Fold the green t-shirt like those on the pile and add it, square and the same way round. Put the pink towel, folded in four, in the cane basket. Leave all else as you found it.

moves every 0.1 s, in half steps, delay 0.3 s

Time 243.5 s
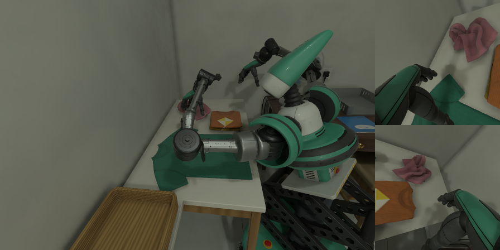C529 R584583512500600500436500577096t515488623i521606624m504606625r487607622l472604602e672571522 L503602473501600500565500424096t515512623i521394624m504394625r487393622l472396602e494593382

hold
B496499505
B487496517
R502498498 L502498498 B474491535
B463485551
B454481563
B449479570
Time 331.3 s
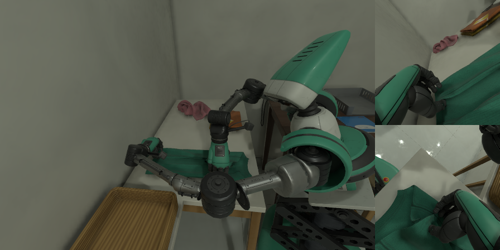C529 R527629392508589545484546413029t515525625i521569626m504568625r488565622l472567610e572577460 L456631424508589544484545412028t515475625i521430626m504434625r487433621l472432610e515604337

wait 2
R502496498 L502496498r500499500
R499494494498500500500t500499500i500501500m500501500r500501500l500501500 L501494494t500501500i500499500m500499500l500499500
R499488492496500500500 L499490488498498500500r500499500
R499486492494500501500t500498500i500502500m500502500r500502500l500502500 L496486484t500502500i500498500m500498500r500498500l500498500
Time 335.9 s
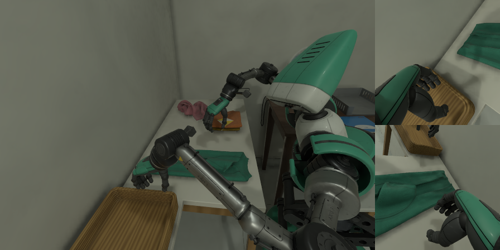C529 R527608432500600500409500459046t515516624i521577626m504578625r487578622l473580610e606570508 L470608348500600500585500448046t515484624i521423625m504423626r487422621l472420609e548592290

B493501532
B497500515
hold
hold
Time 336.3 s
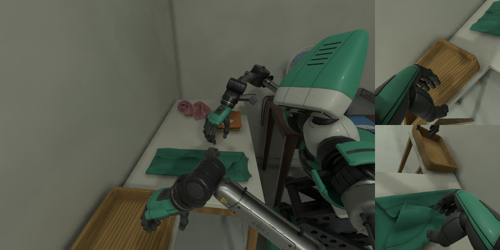C529 R526608411500600501416500445046t515516624i521577626m504578625r487578622l473580610e591570497 L483608319499600500592501462046t515484624i521423625m504423626r487422621l472420609e571592273

hold
hold
hold
hold
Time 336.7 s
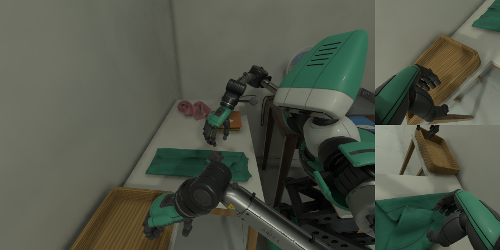C529 R525608410500600500417500444046t515516624i521577626m504578625r487578622l473580610e588570496 L484608317500600500593500463046t515484624i521423625m504423626r487422621l472420609e575592271

R498500502 L498500504
R487500508500502500500 L492500521500502500500
R474498515500504500500m500499500 L485498542500504500500
R455500527500506500500 L476498569500508500500
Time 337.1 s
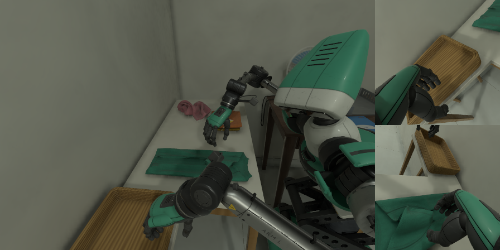C529 R526608409500600500417500444046t515516624i521577626m504578625r487578622l473580610e588570496 L484608317500600500593500463046t515484624i521423625m504423626r487422621l472420609e575592271

R442502535500508500500t500501500i500499500r500499500 L468500588500508500500t500499500m500501500r501501500l500501500
R432502540500508500500l500499500 L463500599500510500500i500501500
R430502540500508500500e487508493 L461500601500510500500i500499500
R432504538500510502500t500501500m500499500e487504489 L463500599500510500500t500495500i500502500m500502500r500501500l500501500e446476559
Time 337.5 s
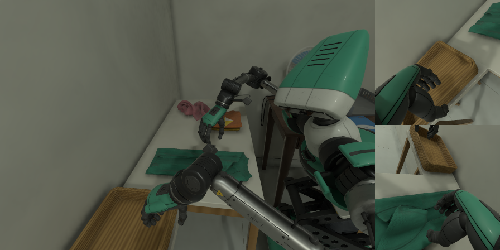C529 R519608413500600501415500447046t515516624i521577626m504577625r487578622l473580610e587571496 L480608327500600500592500460046t515484624i521423625m504423626r487422621l472420609e570590274

R436504536500510502500i500499500r500499500e484504488 L465500597500510500500t500499500m500501500
R435506534500508500500t500505500i500497500l500499500e482506486 L466498592500510502500t500496500m500502500
R435506534500506500500t499500500i500499500 L468500588500510502500t500501500m500501500r500501500l500501500
R437506529500506502500t500501500m500499500 L467500582502508500500
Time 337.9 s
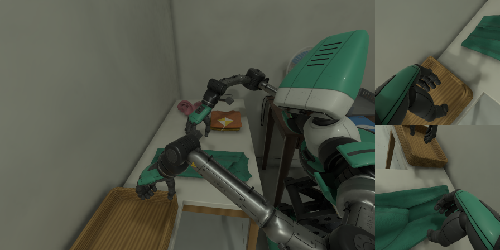C529 R505609421500600500412500452044t515517624i521576626m504576625r487577622l473579610e584573494 L472608347501600500589499454042t515481624i521424625m504424626r488423621l472421609e558587284

R441508527500508502500r500499500l500499500 L469500580502508500500t499501500i500499500r500501500l500501500
R442508523500508502500 L471500576500508502500i500501500
R444510521500506500500i500499500r500499500 L472498572500508502500i500499500r500501500l500501500
R444508519500506500500m500499500 L473500566500506500500t500496500i500502500m500502500
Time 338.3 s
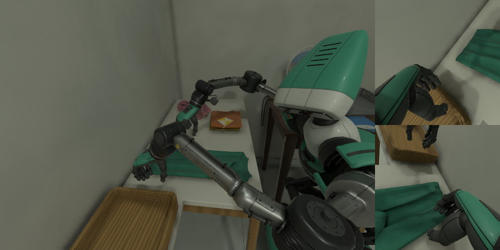C529 R492610427500600500410500456041t515519624i521575626m504576625r487576622l473578610e580575490 L465608364501600500585499448041t515481624i521425625m504425625r488424622l472422609e548584297

R446510516m501500500r500499500e474506469 L475500561500506500500t500499500m500501500r500501500l500501500e481492565
R447510512500504502500t500501500m500499500l500499500 L476502557500506502500t500497500m500501500e485492560
R449512510500504502500t500501500i500499500 L478504555502506502500t500501500r500501500l500501500
R449518508500504502500t500505500i500497500m500499500 L480516551500506500500
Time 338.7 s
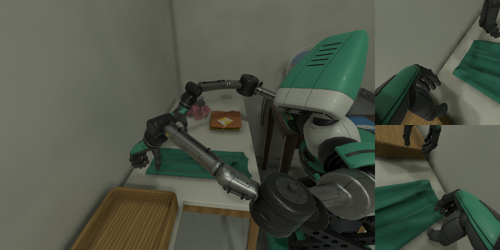C529 R481612431501600500408501460041t515519624i521574626m504575625r487575622l473577610e574578485 L459608379501600500583499444039t515480624i521425625m504426625r488425622l472423609e541583311

R449522508500504502500t499500500i500499500r500499500 L478524551500506500500t500501500
R451524508500504502500t500501500m500499500l500499500 L479532547500506502500
R455524507500504502500t500499500 L481536544500506502500i500499500r500501500l500501500
R457526507500504502500 L483542540t500499500i500501500
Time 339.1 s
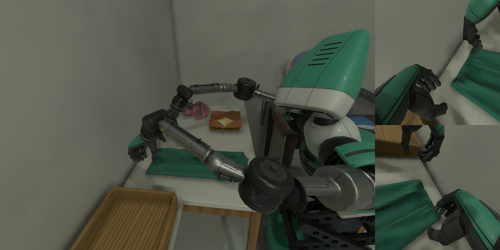C529 R470616434501600500407501463037t515521624i521572626m504574625r488574622l473577610e569580477 L455610389501600500580499440038t515480624i521427625m504427625r488426622l472424609e538582324

R457530507 L484544538500504500500
R460530507500502500500 L486546532500504500500
R468526504500502500500 L487540526i500499500
R476520503 L492530517502502502500i500500501m500501500
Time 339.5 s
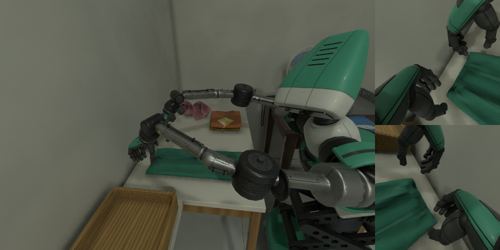C529 R460621435500600500406500465037t515521624i521573626m504573625r488574622l473576610e563584468 L450618398500600499578499437038t515480624i521427625m504427625r488427621l472425609e537586335

R484512502 L495520511
R492508499 L498510504i500501500
L500504502
hold
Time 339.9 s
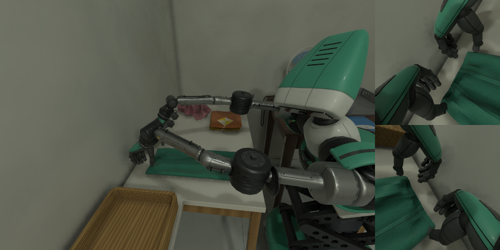C529 R454626436501600500406500466037t515521624i521573626m504573625r488574622l473576610e559589456 L448626403500600500576500435037t515479624i521427626m504427625r488427621l472425609e536590343

hold
L500498500
hold
hold
hold
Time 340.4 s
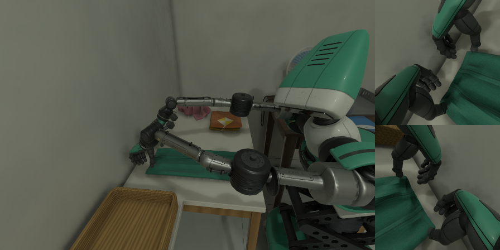C529 R454627436500600500406500466037t515521624i521573626m504573625r488574622l473576610e558590452 L448627403500600500576500435036t515479624i521428625m504428625r488427621l472425609e536591344

hold
R500496500
L500498500
hold
hold
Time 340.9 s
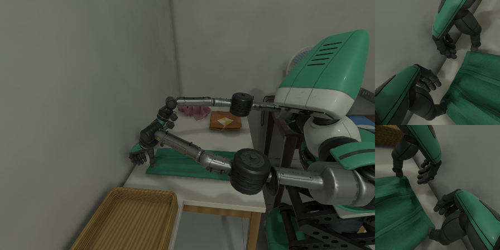C529 R454627436500600500406500466037t515521624i521573626m504573625r488574622l473576610e558590452 L448627403500600500576500435036t515479624i521428625m504428625r488427621l472425609e536591344

hold
hold
R502500500e505492511
Re503488510
hold
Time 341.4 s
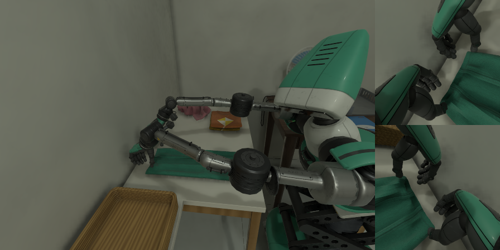C529 R453627436500600500406500466037t515521624i521573626m504573625r488574622l473576610e558590451 L448627403500600500576500435036t515479624i521428625m504428625r488427621l472425609e536591344

R500504498500500498500 L500504500498500498500
R502520498501500494500e495518454 L500518500495500495500
R504534500e493520473 L500530504495500495500
R500532500502500498500e497516494 L500534504
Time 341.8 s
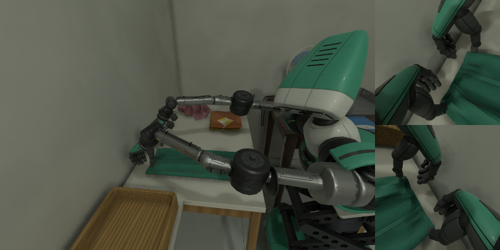C529 R454627436500600500406500466037t515521624i521573626m504573625r488574622l473576610e558588453 L448627403500600500576500435036t515479624i521428625m504428625r488427621l472425609e536591344

R498526502e498512500 L502526502
R500522500e496512498 L502524498
R500512498e498506504 L500512498
Re499502506
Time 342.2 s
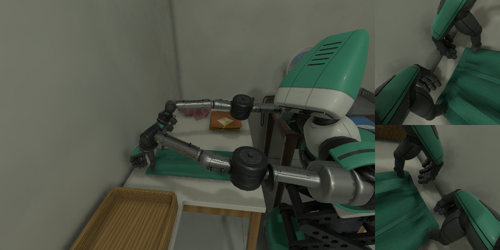C529 R454633436503600501406503466037t515521624i521573626m504573625r488574622l473576610e558591448 L448633404503600498576496436036t515479624i521428625m504428625r488427621l472425609e537592348

Rt500501500i500498500r500495500l500496500 L500506500t500499500m500501500r500504500l500505500
R500506502t501505499i500496499m500498499r500493500l500493500 L502506498t500495499i500503499m500502499r500506500l500507500
R502504502t501510498i500493498m500497499r500494500 L504506496t501490498i500506499m500503499
R504504504t502516497i500491498m500496499 L504506496t501485497i500508499m500504499r500504500
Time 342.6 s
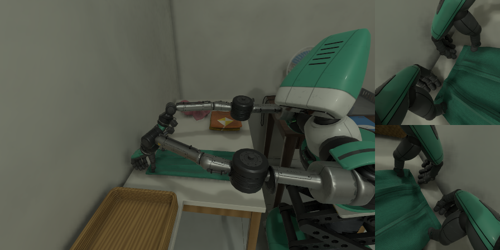C529 R454634436503600501406503466037t514521624i521573626m504573625r488573622l473576610e558593448 L448635404503600498576496436036t515478624i521428625m504428625r488427621l472425609e537594347

R504504502t501512498i500495499 L502504496t501488498
R504504504t501511498i500495500m500496500r500498500l500498500 L504504496t501488497i500506499m500504499r500502500l501502500
R506502503t501508498i500495499m500496499r500497500l500497500 L504502496t501492498i500505499m500505499r500503500l501503500
Ri500495499m500496499r500497500l500496500 L504502496t501493499i500505499r500503500l500503500
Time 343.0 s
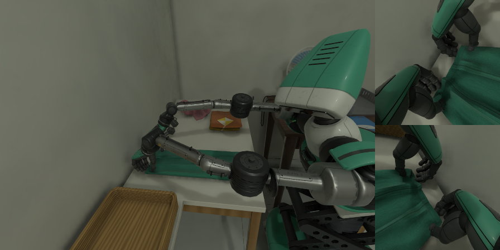C529 R455635436503600501406503466021t516532622i521565624m504570624r488567622l473569610e558592453 L449635403503600498576496436021t515469622i521434624m504431624r488433621l472431609e536594345

R504502502t500505499i500495499m500496500r500496500l500496500 L504502498i500504499m500504500r500503500l500503500
R506500501 L505502495t500496499i500504499r500503500l500503500
R506500503t500503500i500496500m500497501r500497500l500498500 L505502495t500496499i500504499m500503500r500504500l500504500
R506500503t500504500i500496500m500497500r500497500l500497500 L505502495i500504500m500503500
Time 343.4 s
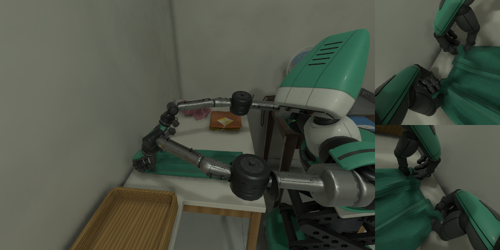C529 R456635437503600501406503466008t517540620i521561623m504565623r488564622l472566610e559591458 L449635402503600498576496436007t516460621i521439624m504436623r488436621l472434609e536594342

R506500503t500504499i499495499m500497499 L504500496
R506502503t500505498i499494498m500496499r500497500l500497500 L504500496t500497499i499505499m500503500r500502500l500502500
R504502504t500505498m500496499r500497500l500497500e501490508 L504502496t500496499i499506499m500503500r500502500l500502500
Lt500495499r500502500l500502500e499494492
